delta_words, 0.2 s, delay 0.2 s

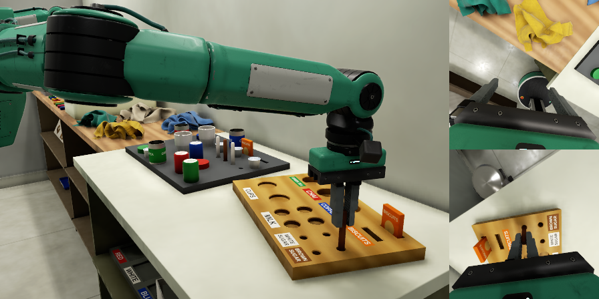R 190 297 599, 0 100 1, -98 1 -21, 10. L -563 137 1442, 0 100 0, 79 0 -62, 110. Base. Camera 378, -1 28 96, 100 2 0

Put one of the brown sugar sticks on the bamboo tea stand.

R left 1 down 12 near 1 tipaway 0 close 2 L right 0 tipaway 0 B500500500
